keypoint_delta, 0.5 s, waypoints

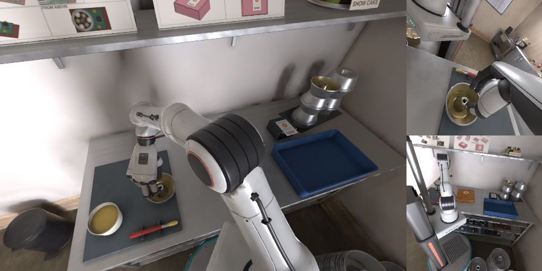R -192 664 295, 0 100 0, -8 0 -100, 40, tips 21 36 176, 33 97 178, 9 97 178, -14 57 94, -30 55 85. Base. Head 26 50. Camera 1645, 0 77 64, 100 0 0

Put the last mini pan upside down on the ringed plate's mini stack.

R501553502501500504500500495t500500500m500500500r500500500l500500500 B500500500
